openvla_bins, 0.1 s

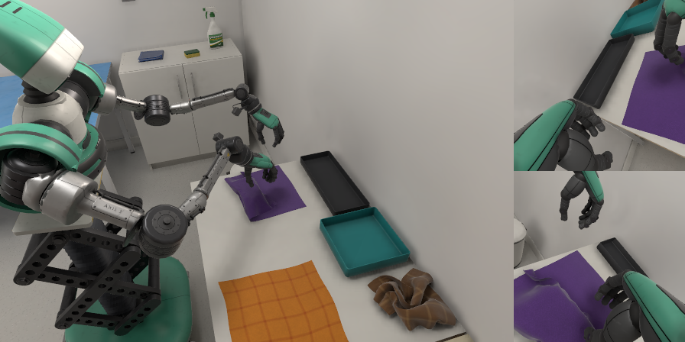R 7 31 1121, 6 78 62, 80 -41 44, 43, tips 15 17 125, 21 75 125, 4 75 125, -13 75 122, -27 77 109. L 48 -112 1284, 5 78 63, -93 -18 31, 31, tips 15 -24 124, 21 -70 125, 4 -70 125, -12 -71 121, -28 -73 109. Base. Camera 802, -5 -78 -63

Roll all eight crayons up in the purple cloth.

134 129 126 127 118 120 89 128 128 128 128 128 128 128 128 128 128 128 128 128 126 128 130 131 126 129 135 134 83 128 128 128 128 128 128 128 128 128 128 128 128 128 128 128 128 128 128
